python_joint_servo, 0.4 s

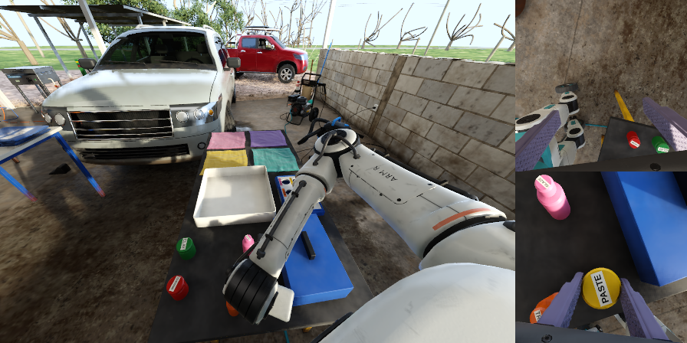R joints 85 23 -116 134 63 -89 165, 280 -132 44, 18 -20 -96, -75 -67 0, 56. L joints 112 72 -76 121 115 -115 -35, 320 320 338, 0 0 -100, 100 0 0, 128. Torso joints 391. Base. Head -29 37. Camera 146 -42 574, 70 -38 -61, -48 -88 0
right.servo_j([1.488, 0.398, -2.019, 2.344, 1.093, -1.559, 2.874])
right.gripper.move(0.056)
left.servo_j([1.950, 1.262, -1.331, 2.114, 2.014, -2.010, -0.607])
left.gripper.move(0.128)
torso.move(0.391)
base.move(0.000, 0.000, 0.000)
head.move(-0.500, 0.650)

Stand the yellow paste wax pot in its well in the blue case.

right.servo_j([1.514, 0.406, -1.983, 2.367, 1.139, -1.579, 2.872])
right.gripper.move(0.049)
head.move(-0.499, 0.652)
